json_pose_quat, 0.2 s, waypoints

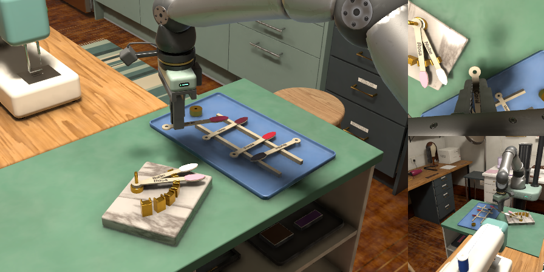R 693 66 901, 1 0 -100, 93 -38 1, 10. Camera -51 598 1451, 66 -53 -54, -62 -78 1
{"arm": {"position": [0.693, 0.066, 0.901], "rotation": [0.002, 0.830, 0.558, 0.002], "gripper": 0.010}}

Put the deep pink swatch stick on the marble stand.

{"arm": {"position": [0.665, 0.115, 0.901], "rotation": [0.001, 0.881, 0.472, 0.001], "gripper": 0.000}}
